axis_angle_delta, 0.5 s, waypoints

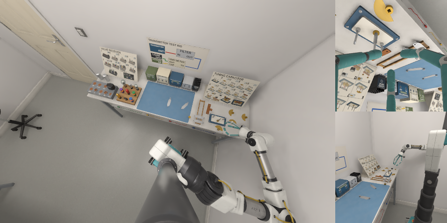R 509 -229 168, 22 54 -81, -65 71 29, 37, tips 0 -25 200, 22 13 200, -21 12 200. Base. Camera 22 24 1104, 29 23 -93, 61 -79 -1

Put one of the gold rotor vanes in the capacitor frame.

position: 0.6 0.0 -6.4; rotation: 0.00 -0.01 -1.00 31.0; gripper: 3.8; thumb: 0.0 0.0 0.0; index: 0.0 0.0 0.0; middle: 0.0 0.0 0.0
base: 0.0 0.0 0.0
